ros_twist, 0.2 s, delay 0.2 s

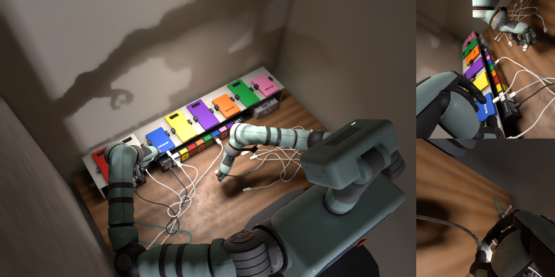R 399 40 873, 24 17 -95, -57 83 0, 5, tips 15 27 90, 15 51 92, 5 38 53. L 497 272 1042, 8 3 -100, -26 97 1, 12, tips 15 -22 90, 14 -57 92, 5 -36 62. Base. Camera -61 446 2074, 44 -32 -84, -56 -83 2

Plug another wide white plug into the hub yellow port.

right_twist: {linear: {x: 0.142, y: 0.141, z: -0.043}, angular: {x: 0.00, y: -0.01, z: -0.94}}
right_gripper: {position: 0.000}
right_thumb: {thumb_x: 0.002, thumb_y: 0.008, thumb_z: -0.002}
right_index: {index_x: 0.001, index_y: -0.010, index_z: -0.005}
right_middle: {middle_x: 0.000, middle_y: 0.000, middle_z: 0.000}
left_twist: {linear: {x: 0.000, y: 0.000, z: 0.000}, angular: {x: 0.00, y: 0.00, z: 0.00}}
left_gripper: {position: 0.013}
left_thumb: {thumb_x: 0.000, thumb_y: 0.000, thumb_z: 0.000}
left_index: {index_x: 0.000, index_y: 0.000, index_z: 0.000}
left_middle: {middle_x: 0.000, middle_y: 0.000, middle_z: 0.000}
cmd_vel: {linear: {x: 0.000, y: 0.000}, angular: {z: 0.00}}
